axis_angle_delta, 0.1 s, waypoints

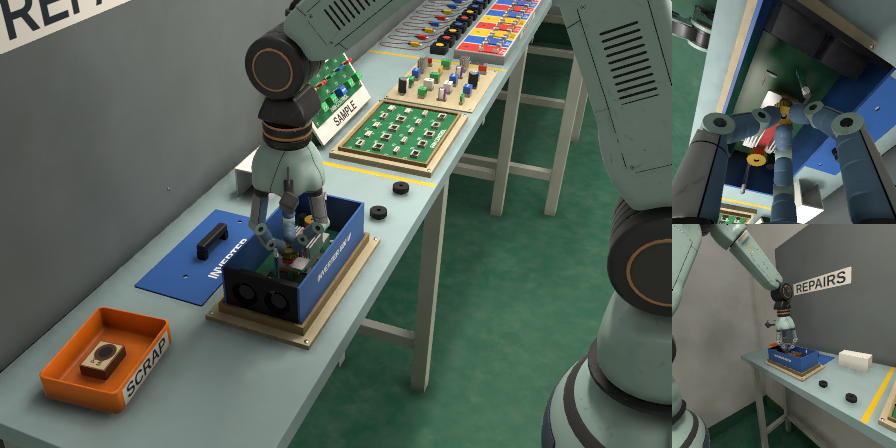R 407 7 82, 3 -1 -100, 100 -5 3, 11, tips 0 -12 145, 13 7 145, -12 7 146. Base. Camera 48 700 613, 33 -77 -54, -92 -39 0

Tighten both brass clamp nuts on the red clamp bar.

position: -0.1 -0.1 -1.8; rotation: -0.02 0.99 0.15 0.2; gripper: 0.0; thumb: 0.0 1.5 -0.8; index: -2.2 -1.2 -1.4; middle: 2.2 -1.2 -1.4
base: 0.0 0.0 0.0
